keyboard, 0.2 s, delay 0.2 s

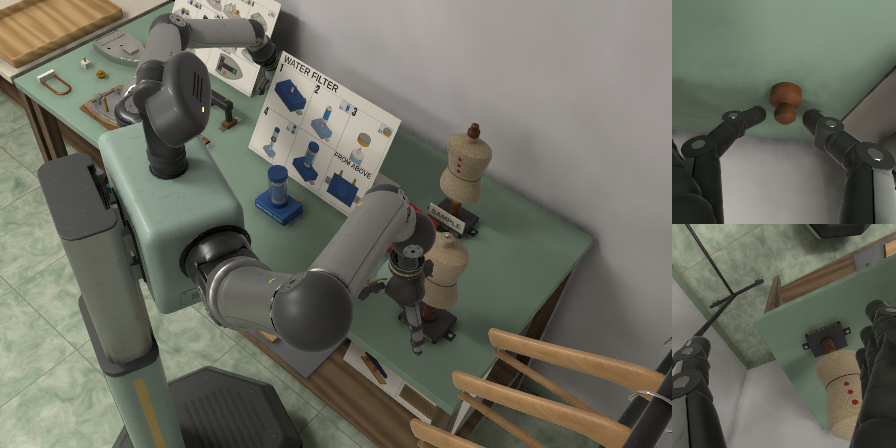R 154 1077 738, -1 100 0, -47 -1 88, 126, tips 0 -75 145, 23 74 147, 0 74 147, -23 74 147. L -104 1349 1778, 29 88 37, -79 0 61, 31, tips 0 25 145, 23 -102 129, 0 -23 147, -23 -101 130. Base. Camera 1381, 3 74 67, 100 -4 0

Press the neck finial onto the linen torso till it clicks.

L> x4 thumb 0 -3 0 middle 0 4 0
